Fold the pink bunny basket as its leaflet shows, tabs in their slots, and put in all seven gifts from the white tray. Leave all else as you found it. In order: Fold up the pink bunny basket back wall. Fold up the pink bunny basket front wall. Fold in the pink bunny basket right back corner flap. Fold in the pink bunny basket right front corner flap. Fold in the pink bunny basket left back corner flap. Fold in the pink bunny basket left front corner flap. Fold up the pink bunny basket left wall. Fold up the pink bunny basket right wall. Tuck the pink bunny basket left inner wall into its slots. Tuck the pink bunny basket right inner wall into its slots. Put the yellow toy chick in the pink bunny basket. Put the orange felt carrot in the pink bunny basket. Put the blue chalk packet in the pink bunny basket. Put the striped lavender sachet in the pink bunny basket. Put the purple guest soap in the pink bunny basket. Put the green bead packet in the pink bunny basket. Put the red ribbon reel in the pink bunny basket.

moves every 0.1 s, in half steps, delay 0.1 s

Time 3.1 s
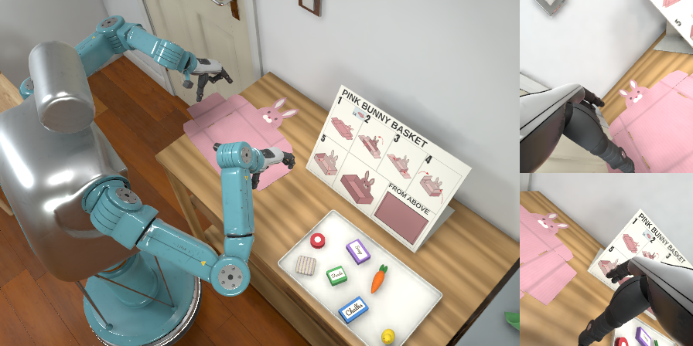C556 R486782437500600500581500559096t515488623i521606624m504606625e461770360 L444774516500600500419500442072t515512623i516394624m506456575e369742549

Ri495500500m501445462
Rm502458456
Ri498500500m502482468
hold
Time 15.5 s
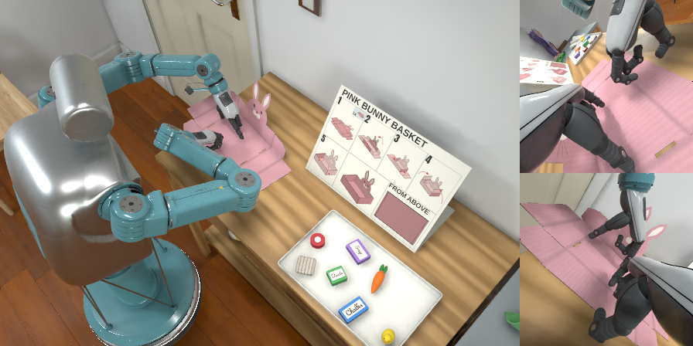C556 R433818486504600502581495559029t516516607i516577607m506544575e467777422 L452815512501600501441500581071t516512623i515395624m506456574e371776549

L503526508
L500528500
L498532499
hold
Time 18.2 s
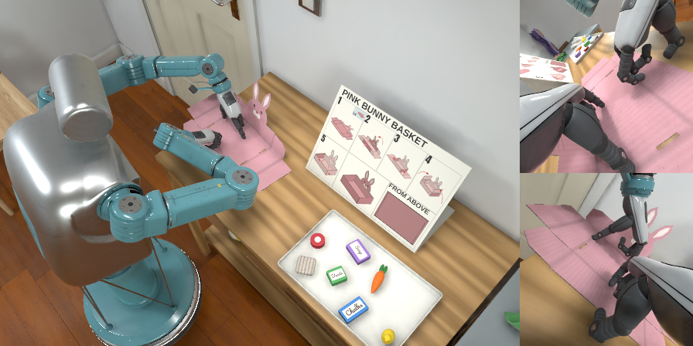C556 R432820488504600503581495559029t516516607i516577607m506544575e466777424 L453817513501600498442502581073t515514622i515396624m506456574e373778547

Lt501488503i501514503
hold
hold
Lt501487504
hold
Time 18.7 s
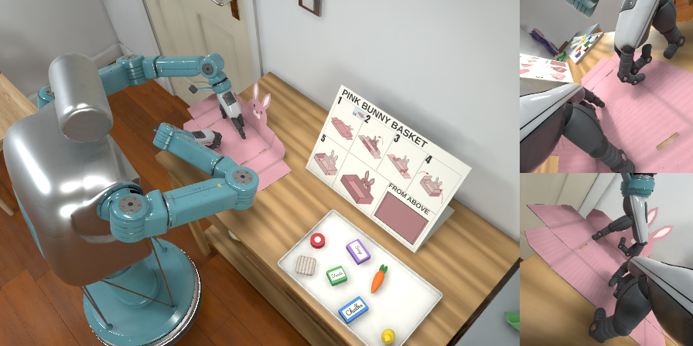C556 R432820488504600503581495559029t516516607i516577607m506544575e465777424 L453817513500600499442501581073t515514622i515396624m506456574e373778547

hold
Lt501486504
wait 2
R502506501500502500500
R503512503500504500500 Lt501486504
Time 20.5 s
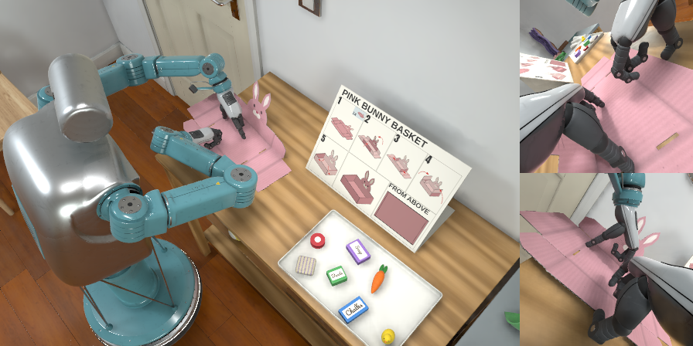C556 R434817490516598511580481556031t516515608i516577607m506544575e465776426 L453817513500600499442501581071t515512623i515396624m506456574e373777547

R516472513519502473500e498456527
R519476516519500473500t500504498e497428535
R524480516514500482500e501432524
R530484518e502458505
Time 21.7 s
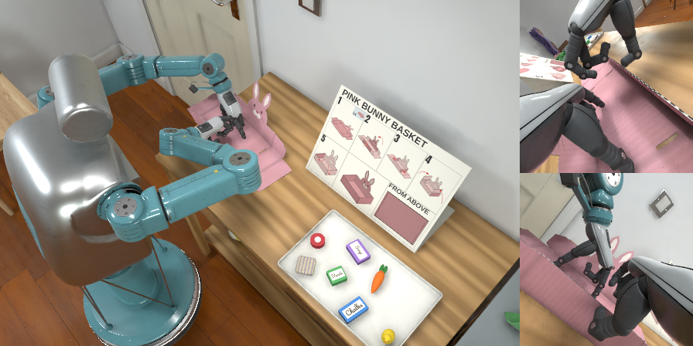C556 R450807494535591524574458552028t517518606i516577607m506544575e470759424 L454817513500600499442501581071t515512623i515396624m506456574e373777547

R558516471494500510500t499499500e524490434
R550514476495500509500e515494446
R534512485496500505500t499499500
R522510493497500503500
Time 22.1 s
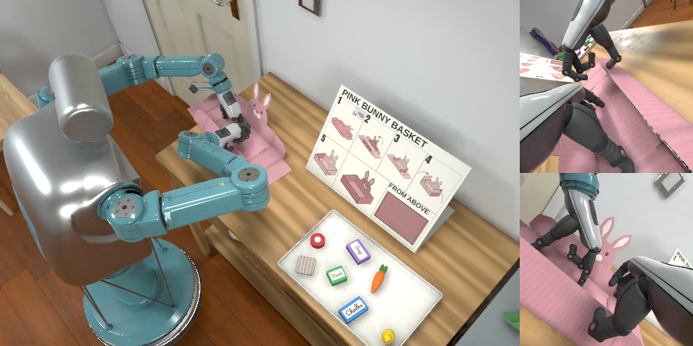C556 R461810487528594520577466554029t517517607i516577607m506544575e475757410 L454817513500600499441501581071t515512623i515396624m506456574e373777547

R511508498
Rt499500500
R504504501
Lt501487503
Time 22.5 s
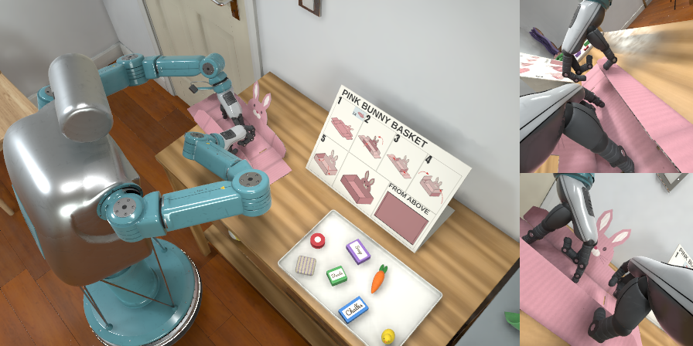C556 R463811486527595519578467554029t516516607i516577607m506544575e476756407 L454817513500600499441501581071t515512623i515396624m506456574e373777547

hold
hold
hold
hold
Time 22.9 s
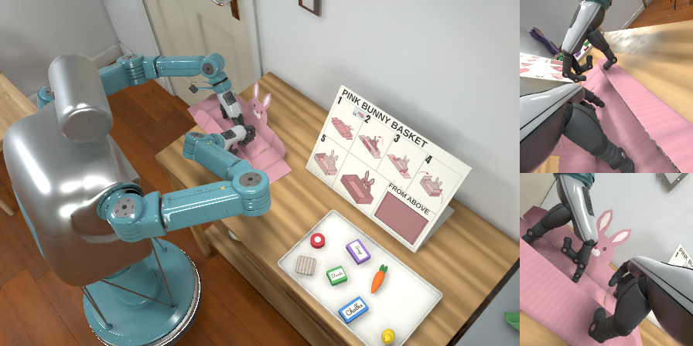C556 R463811486527595519578467554029t515517607i516577607m506544575e476756407 L454817513500600499441501581071t515512623i515396624m506456574e373777547

hold
hold
hold
hold
Rt499501500
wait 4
Rt501500499
hold
hold
hold
Rt500499500
hold
hold
Li501514503
hold
hold
R504466491493488508500t500496502i499503502 Lt501488503
R507434481488476515500t499490510i499508510 Lt501489503
R521434480488468515500t498484516i499512516
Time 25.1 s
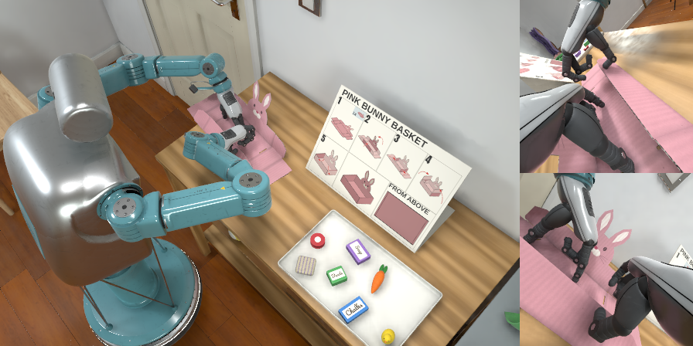C556 R463808485524595517576470557030t516516607i516578608m506544575e476754405 L454817513500600499442501581071t515512623i515396624m506456574e373777547

R534460485490466509500t500489514i500509513e504460418 Lt501490502
R547482490495464507500t500497507e499478420 Lt501490502
R554498493499462504500t500503502e497492426
R559504493499462502500t500502501 Lt501490502
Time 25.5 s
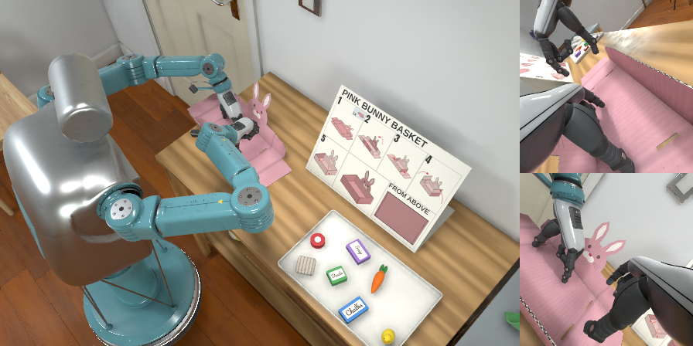C556 R469798481513598515562480576050t515502623i515590624m506544575e477746389 L454817513500600499442501581072t515513623i515397624m506456574e373777547

R559506493497462501500
R560506495497462501500 Lt501491502
R558506495499462502500
R559506493500462500500
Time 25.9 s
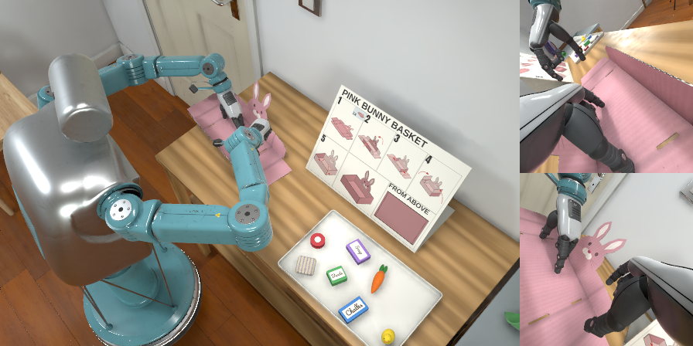C556 R480799480508598516539482590048t515504624i515590624m506544575e476745378 L454817513500600499442501581071t515513623i515396624m506456574e373777547

R560506493500462500500 Lt501492502
R562508496498462499500
R557512496498462499500
R542534493500468500500
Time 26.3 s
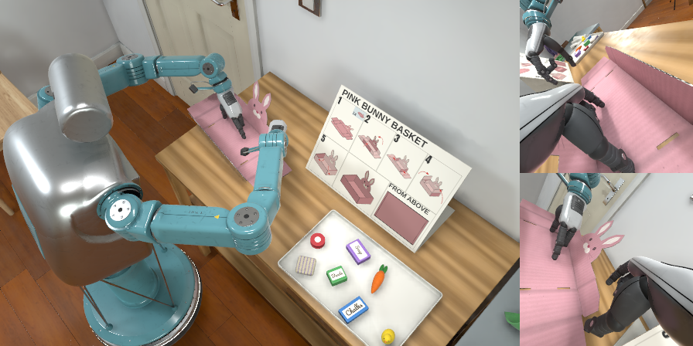C556 R493800478503598517513482598048t515504624i515590624m506544575e476745377 L454817513500600499442501581071t515513622i515396624m506456574e373777547

R524556488499474502500e503542510
R503558482500482500500e501530498 Lt500493501
R485544479500488500500
R467520479500488500500
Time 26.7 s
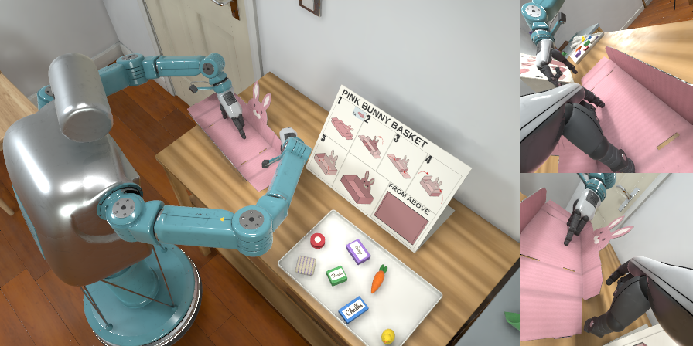C556 R498809475499598518494482598048t515504624i515590624m506544575e477753378 L454817513500600499442501581072t515513622i515397624m506456574e373777547

R457498483498484499500 Lt500494501
R449490498496480500500
R449492516494480500500
R455500534488480498500
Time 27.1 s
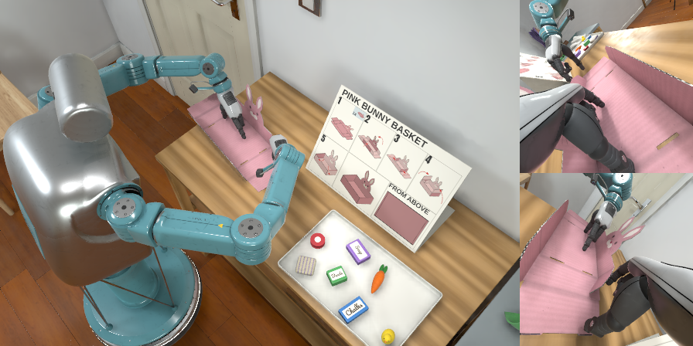C556 R489810472498599516483483597048t515504624i515589624m506544575e476754374 L454817513500600499442501581072t515513622i515396624m506456574e373777547

R461506545482482495500
R473514554480488496500e509478583
R485518556481496495500i500500501e504480583
R496518548e501494563
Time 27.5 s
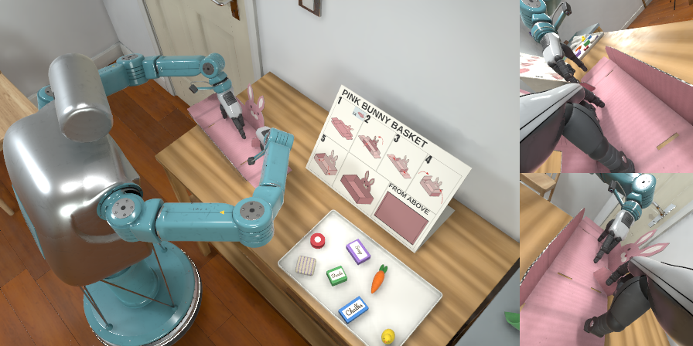C556 R481810480499600505471494596048t515504624i515589624m506544575e477751387 L454817513500600499442501581072t515513622i515396624m506456574e373777547

R505510532496500499500
R504482506i500501500
R496452483
R493430458
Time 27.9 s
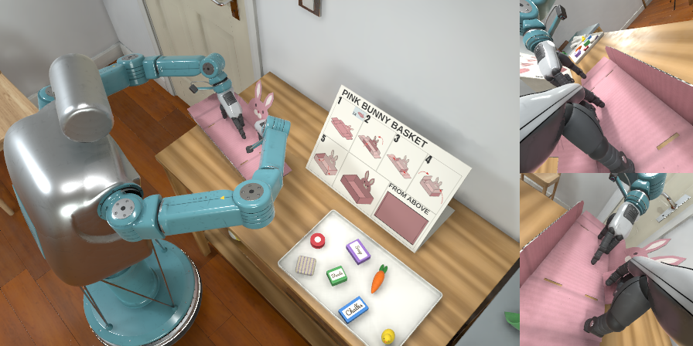C556 R480811486500600500471500596047t515504624i515589625m506544575e478749395 L454817513500600499442501581072t515513622i515397624m506456574e373777547

R490430438501498503500
R475456422505494504500e490484410
R457486412510490506500e483500399
R446506408512488507500
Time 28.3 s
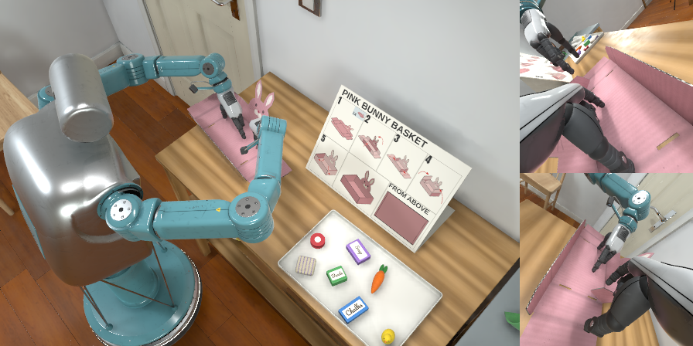C556 R476797474500600502469498595048t515504624i515590625m506544575e476744380 L454817513500600499442501581072t515513622i515397624m506456574e373777547

R444516407512488507500
R446524408512488507500
R451530417512488507500
R473554447509492505500
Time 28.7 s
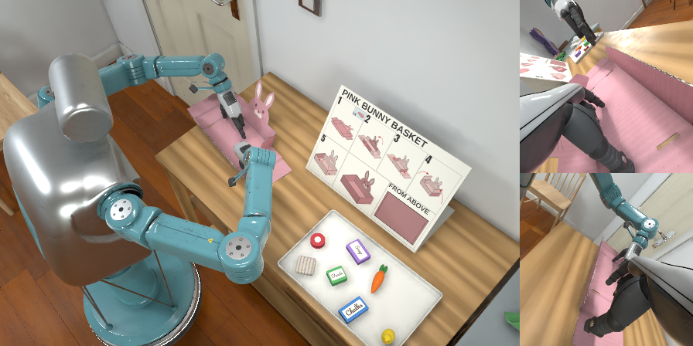C556 R464799455496599512462487591048t515504624i515590625m506544575e470749358 L454817513500600499442501581072t515513622i515397624m506456574e373777547

R499574480503496503500 Li502514503
R523558507 L495534502
R536524523e517500528
R537498536e522492538
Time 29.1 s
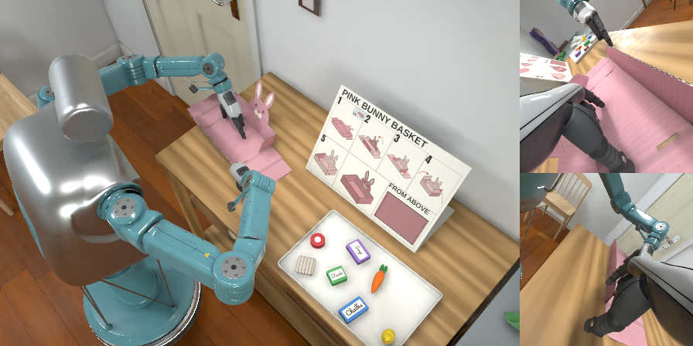C556 R462811448493598516458483589048t515504624i515590625m506544575e466754352 L454817513500600499442501581072t515513622i515397624m506456574e373777547

R531490546i500500499e524492548
R518490554496500499500i500500499
R505492558493500497500
R492498559490500494500
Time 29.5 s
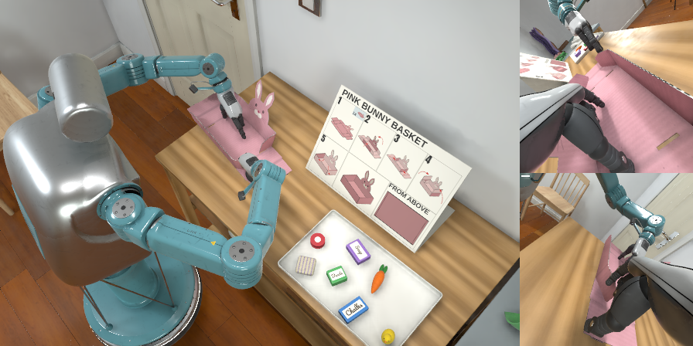C556 R468809457493599515458484589047t515504624i515589625m506544575e471753361 L454817513500600499441501581072t515513622i516397624m506456574e373777547

R480506557486500492500
R469512548484502492500
R460518536484500492500e511472565
R462518522489500496500i500501500
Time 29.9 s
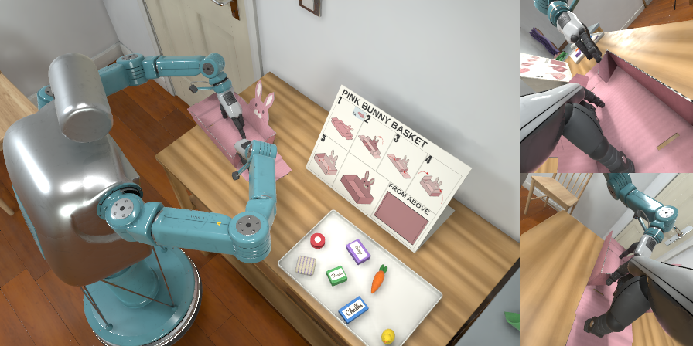C556 R464810468498600505458495590048t515504624i515589624m506544575e476749375 L454817513500600499441501581072t515513622i516397624m506456574e373777547

R472512511
R493490506
R514468503
R528454500
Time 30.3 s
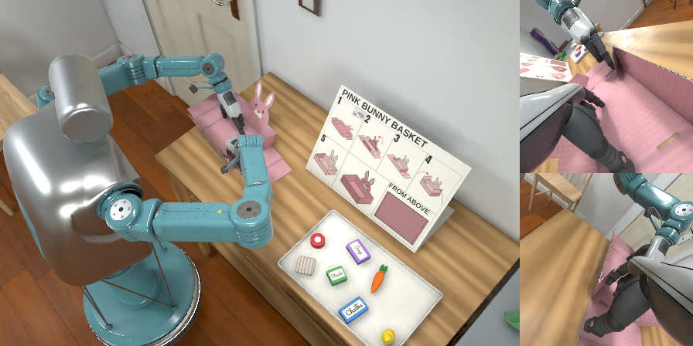C556 R458811471500600500458500591048t515504624i515590624m506544575e477746381 L454817513500600499441501581072t515513622i516397624m506456574e373777547

R533450498
R539446494
R542448491
R529466492
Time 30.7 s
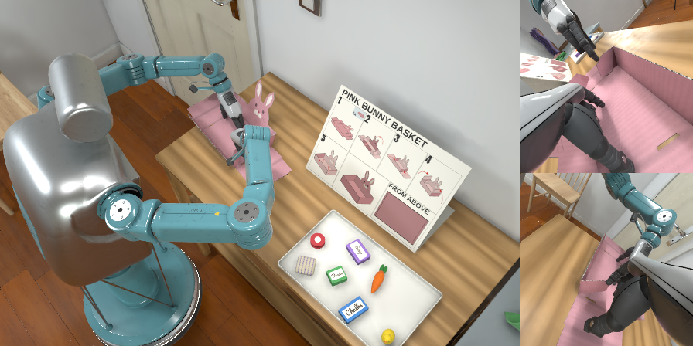C556 R465800470500600500458500591048t515504624i515590624m506544575e476743378 L454817513500600499441501581072t515513622i516397624m506456574e373777547

hold
hold
hold
hold
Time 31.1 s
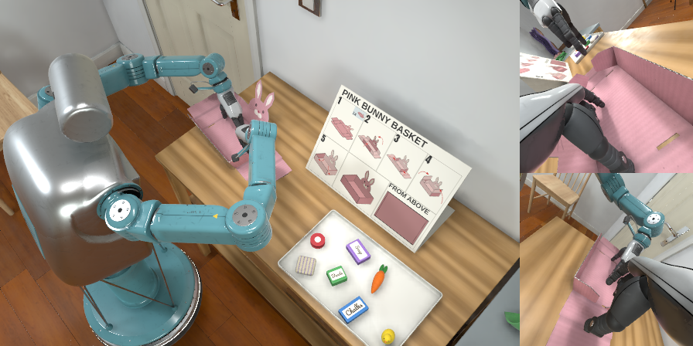C556 R468796468500600500458500591048t515504624i515590624m506544575e476742377 L454817513500600499441501581072t515513622i516397624m506456574e373777547

Li501513503
R503504503
hold
hold
hold
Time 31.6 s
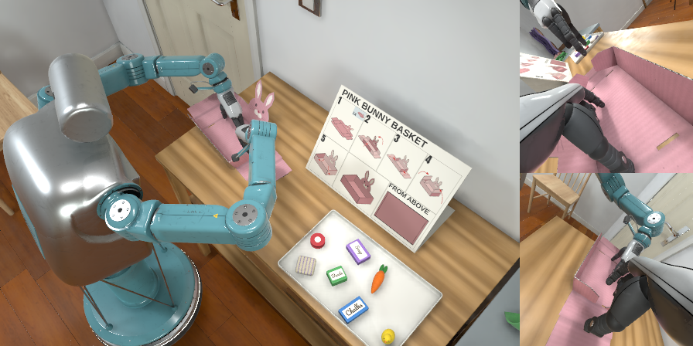C556 R468796469500600500458500591048t515504624i515590624m506544575e476743377 L454817513500600499442501581072t515513622i515397624m506456574e373777547

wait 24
Rt500496500i500504501 L490496509t500486504i500515504
R499502508500498500500t500490500i500509501e500494504 L484460519501496503500t500486503i500512502
R489500539500492500500t500486499i500510501e505490543 L474436539498490499500i500507500
R477500570500486500500t500488499i501510499e507492580 L462432554495486496500t500497499i500498498
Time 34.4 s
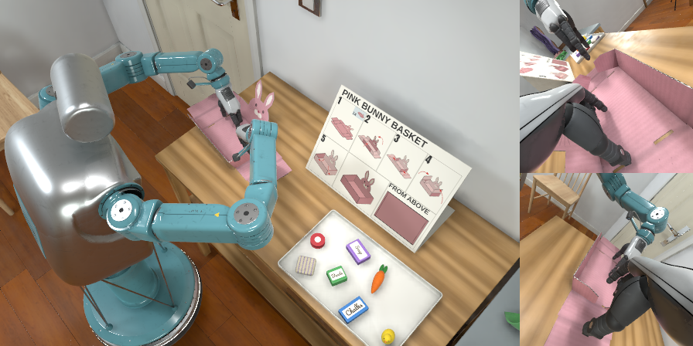C556 R468796470500600500457500590058t515497625i515597625m506544575e476742378 L452812516499600499440501580053t515501625i515409627m506456574e372776549

R472502590500484500500i501507499 L457446567492484493500t500499499i500500499
R473506591500484500500i500504499 L460458575490482492500t500497499i500503499
R474520582500484500500 L474472582492480493500t500494501i500507501
R479540569501486498500 L493486590492480493500t501482500i501518499m500500497
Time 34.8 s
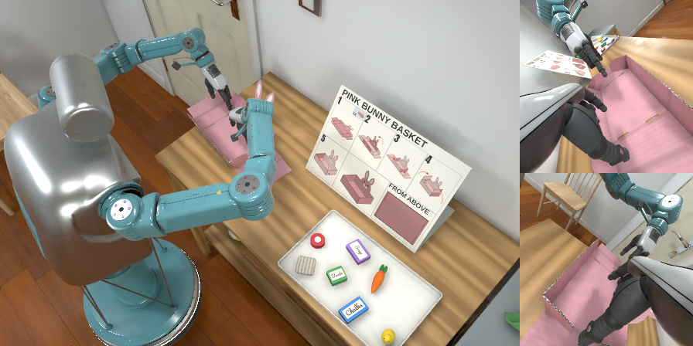C556 R462796488500600500446500584071t515488623i516605624m506544575e477742396 L443801530505600493431508572050t515498624i515410625m506456574e359772556

R488566542e495530547 L511502592491482495500t500500499i500499499m501500500
R496582516e498536521 L521514590495484496500t500504499m500500501
R500580500e501538509 L519530574498486495500
R501566498e500534504 L511548556498490495500
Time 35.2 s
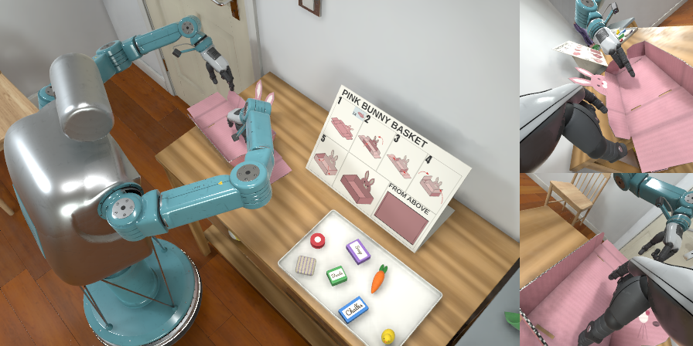C556 R460811496500600500442500582072t515488623i515606624m506544575e476748408 L446801549510599489423515562045t515494624i515412624m506456574e356772558

R500548500 L497566529499494497500
R500532500 L488570504e482526497
R501520498 L475538486e466514506
L467500474
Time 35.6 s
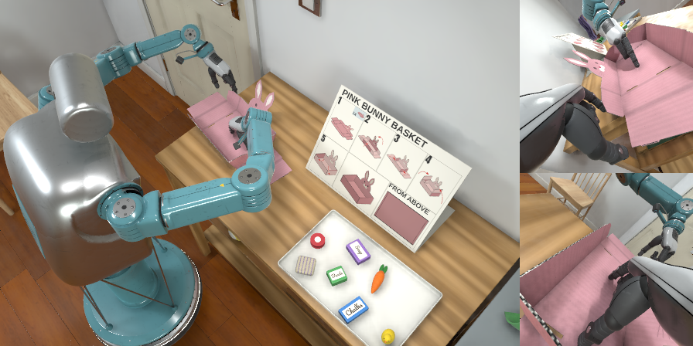C556 R460818496501600501442500582073t516486622i515606624m506544575e476753409 L445814554512599489421516559048t515496624i515410624m506456575e355777557

L467486464
Rt499502501 L477484455
L490486449502500505500i500500501
Rt499503501 L504490446505500508500
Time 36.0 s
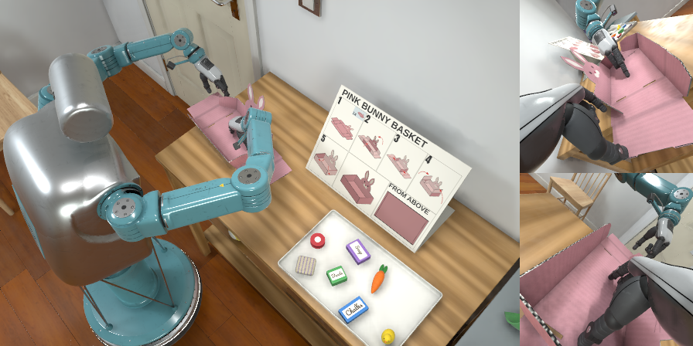C556 R460818496501600501442500582073t515486622i515605624m506544575e476753409 L439811545512599490420516558048t515496624i515410624m506456575e346777559

L517498446506500511500
L526506450509502514500
Rt499503501 L537512459511502515500
L545518468510500513500
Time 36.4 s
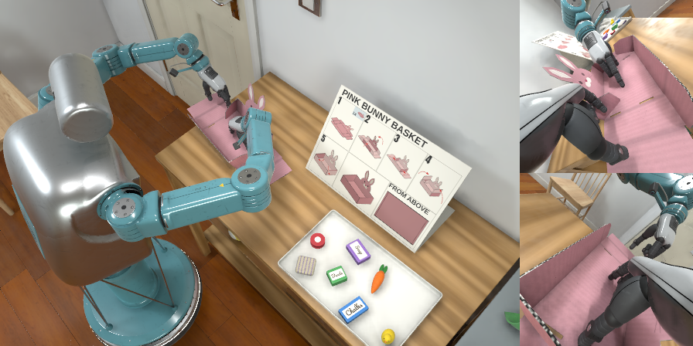C556 R460818496501600501443500582073t515487623i515606624m506544575e476753409 L442811535503600496420505560048t515496624i515411625m506456575e351776558

Rt499504501 L539520483505500508500i500500499
L528510494
L504482500
L480452501
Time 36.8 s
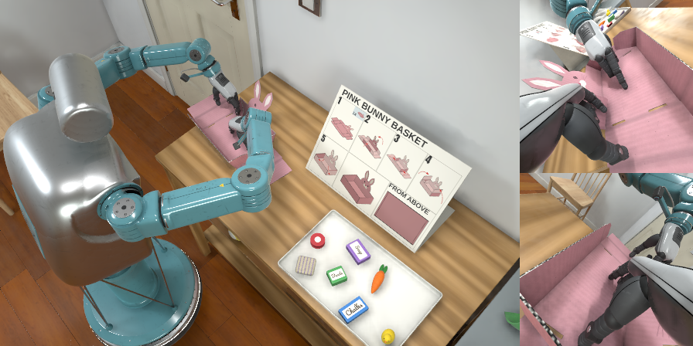C556 R460818496501600501443500582073t515487623i515606624m506544575e476753409 L448813531498600499420499560048t515496624i515411624m506456575e362775555

L457430507e462466526
Rt499505501 L439428508498502499500
L416456500495506496500
L400488487492508493500
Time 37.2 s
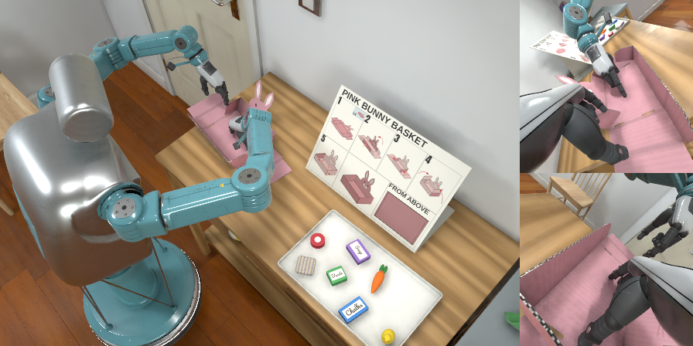C556 R460818496501600501443500582073t515487622i515606624m506544575e476753409 L438799532500600499420500560048t515496624i515411624m506456575e355770559

Ri500499500 L392508479488510491500
L394514476489512489500
Rt499506501 L394520476489514489500
L401530479488514491500
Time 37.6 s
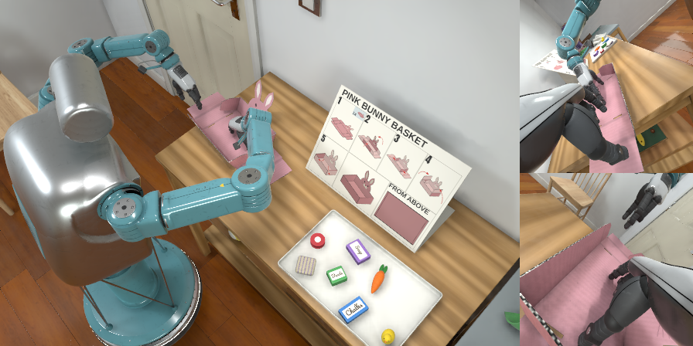C556 R460818496501600501443500582073t515487622i515607623m506544575e476753409 L416800527507599493425510566048t515496624i515411624m506456575e332771562

L439554491491508495500
Ri500496501 L481572505494504498500e471508491
Ri501495502 L512558518
Ri500493502 L530526527
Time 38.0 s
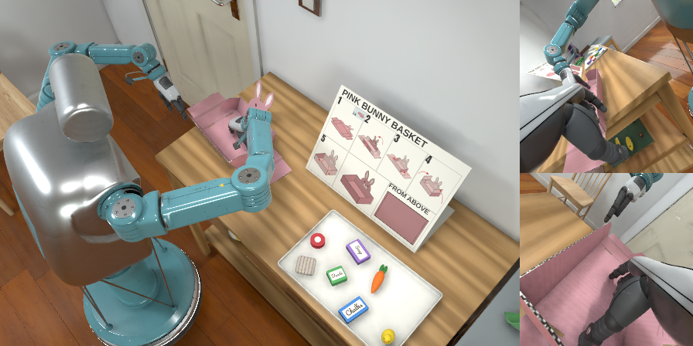C556 R460818496501600500443501582073t515488622i515607623m506544575e476753409 L405811526510599487430516569048t515496624i515411624m506456575e315771560

Ri500491503 L543502523
Ri500490503 L553488514
Ri500489503 L558486501503500503500
Ri500488503 L558492488507500505500
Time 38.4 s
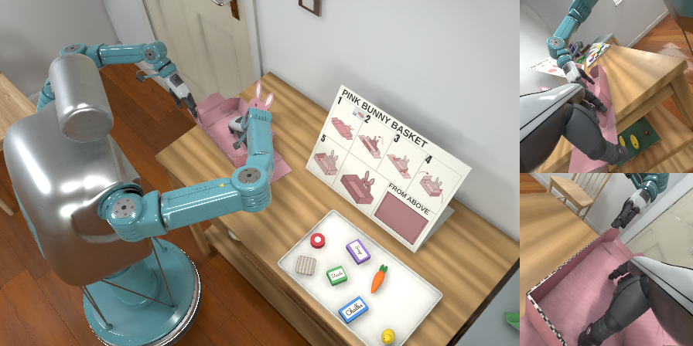C556 R460818496501600500443500582072t515488622i515606623m506544575e476753409 L414811529510599487430516569048t515496624i515411624m506456575e323775561

Ri500487503 L553498473510500508500
Ri500486504 L547504462513498511500i500499501
Ri500485504 L535512454514498514500i500498501
L522518449512500513500
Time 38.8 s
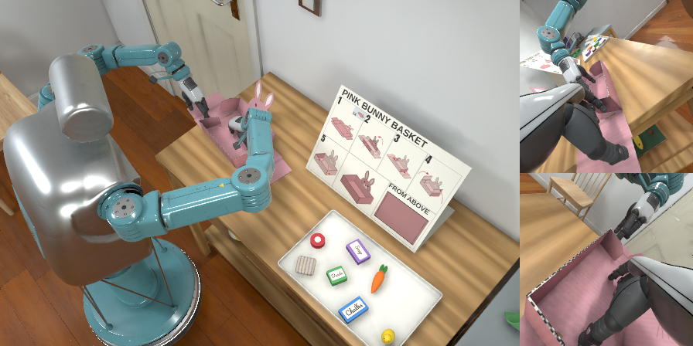C556 R460818496501600501442500582071t515488622i515604624m506544575e476753409 L424811523503600495429506570048t515496624i515411625m506456575e338776561

L508518456508500507500
R501520496 L499512470
Ri501487503 L502490490i500500499e506490502
L507468509
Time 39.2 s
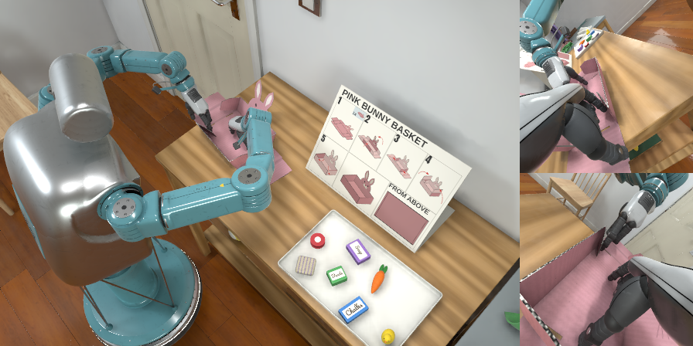C556 R460817496500600501442499582070t515488622i515603625m506544575e476753409 L425814515498600500428499570049t515496624i515410625m506456575e345777559

L510452525
L508448533
L506444541
L503448542
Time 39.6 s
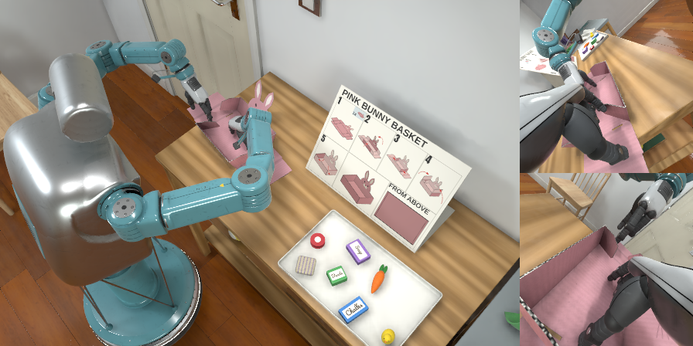C556 R460817496500600501443499582070t515488622i516602625m506544575e476753409 L427803521499600500428499570048t515496624i515410624m506456575e347773560

L502468529i500501500
L502488511
hold
hold
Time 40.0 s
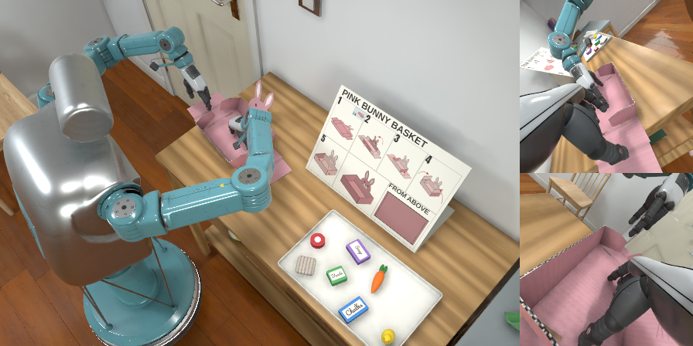C556 R460817496500600501443499582070t515488622i516602625m506544575e476753409 L427797525499600499428499570048t515496624i515410624m506456575e347769561

hold
hold
Ri500487502 L504504501
L506504502
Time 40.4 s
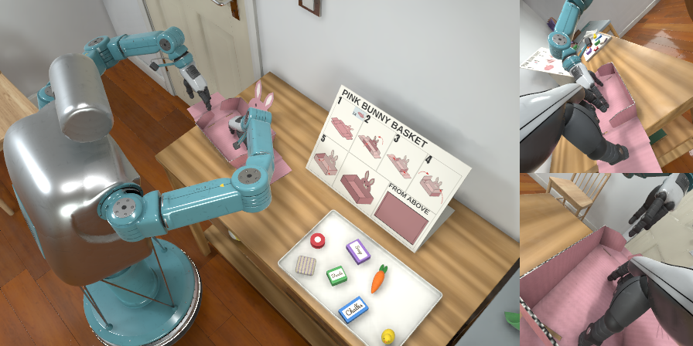C556 R460817496500600501443499582070t515488622i516602625m506544575e476753409 L427797525499600500428499570048t515496624i515411624m506456575e347769561

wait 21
Ri501487503
hold
hold
hold
hold
hold
hold
hold
hold
hold
hold
hold
hold
hold
hold
hold
hold
hold
Rt500505501
hold
L503502508500504500500t500498497i500504494
